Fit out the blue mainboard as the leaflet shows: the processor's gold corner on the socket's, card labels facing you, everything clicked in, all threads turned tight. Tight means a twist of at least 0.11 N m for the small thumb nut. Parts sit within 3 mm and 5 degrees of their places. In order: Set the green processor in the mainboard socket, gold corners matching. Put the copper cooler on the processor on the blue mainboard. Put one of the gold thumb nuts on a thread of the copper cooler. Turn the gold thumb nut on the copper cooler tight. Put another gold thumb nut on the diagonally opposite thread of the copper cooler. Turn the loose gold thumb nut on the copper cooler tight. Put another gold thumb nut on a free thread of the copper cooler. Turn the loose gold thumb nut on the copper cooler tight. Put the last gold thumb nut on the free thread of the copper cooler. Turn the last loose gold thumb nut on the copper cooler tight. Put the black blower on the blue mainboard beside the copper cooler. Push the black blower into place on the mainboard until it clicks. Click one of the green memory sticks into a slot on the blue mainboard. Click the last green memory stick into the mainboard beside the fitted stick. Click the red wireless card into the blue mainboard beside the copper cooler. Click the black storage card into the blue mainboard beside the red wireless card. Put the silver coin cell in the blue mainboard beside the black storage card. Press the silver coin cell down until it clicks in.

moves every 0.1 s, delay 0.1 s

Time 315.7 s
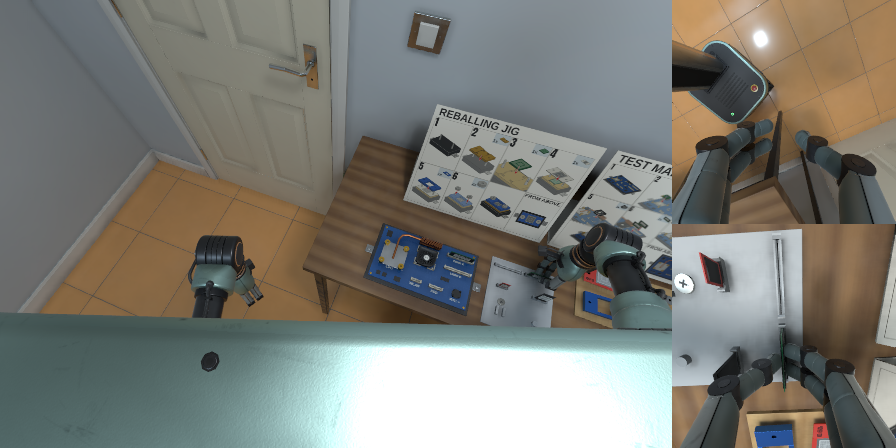C564 R643708312500600500536500593000t500490646i512508647m488508647e608610253 L445696300497600497437501578024t500521645i512480647m488480646e445625223

Rt500515492
R499497499t500515492i500487494m500488494
R499494499
R499491499
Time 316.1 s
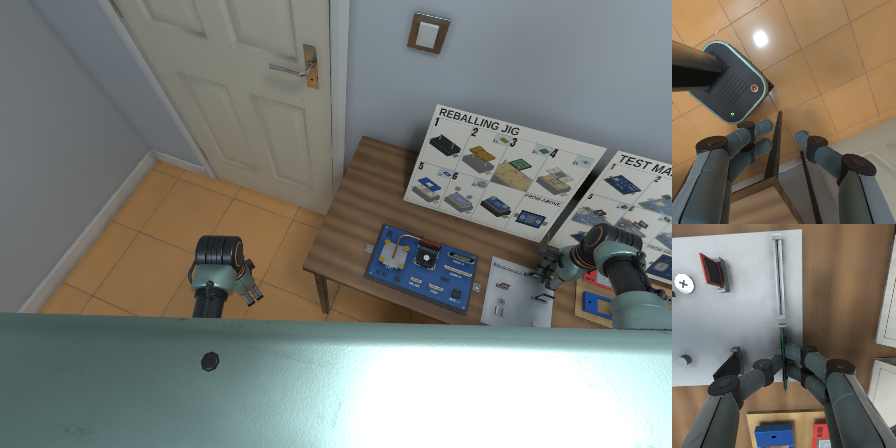C564 R643708312500600500536500593000t500492645i512507646m488507646e608610252 L445696300497600497437501578024t500521645i512480647m488480646e445625223

R499490498
R499485496
R497481492
R496482492
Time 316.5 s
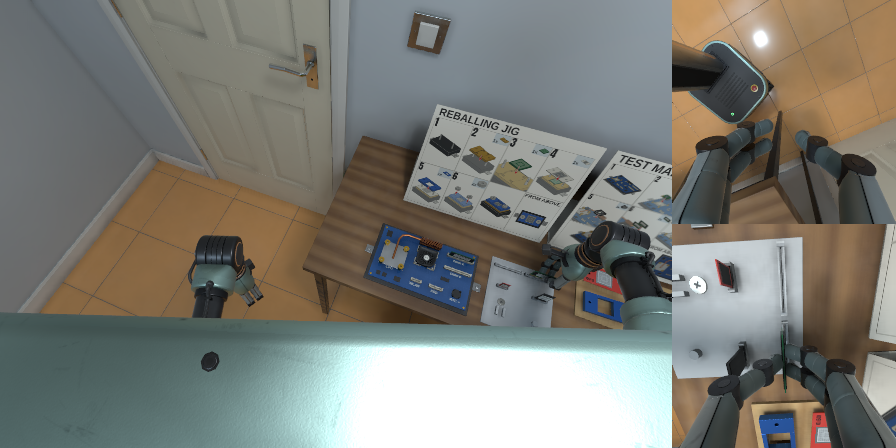C564 R643703311500600500536500593000t500492645i512507646m488507646e610609248 L445696300497600497437501578024t500521645i512480647m488480646e445625223

R496485493
R498491496
R499496498
hold
